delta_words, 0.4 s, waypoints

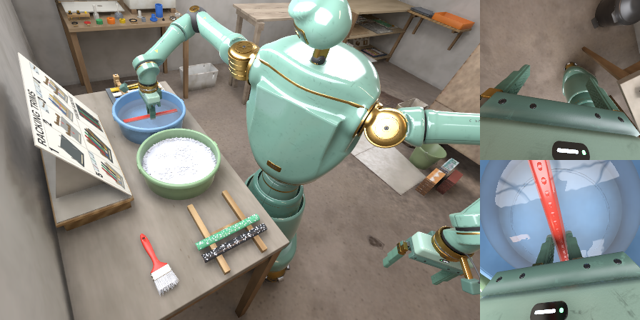R -264 684 883, 0 100 -1, -54 1 84, 23. L 519 584 260, -1 100 -1, -96 0 29, 110. Base. Camera 1520, 11 70 70, 99 -15 0

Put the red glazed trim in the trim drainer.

R up 23 away 1 tipaway 0 close 23 L right 0 B500500501
